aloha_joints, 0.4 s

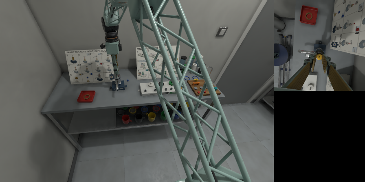R joints -18 46 78 0 56 -69, 897 283 188, 0 0 -100, 100 -5 0, 25. Torso joints 143. Camera 62 201 737, 72 -8 -69, -10 -99 0
[-0.314, 0.800, 1.362, 0.002, 0.981, -1.211, 0.14, 0.143]

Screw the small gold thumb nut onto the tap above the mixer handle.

[-0.314, 0.799, 1.364, 0.004, 0.979, -0.554, 0.00, 0.143]
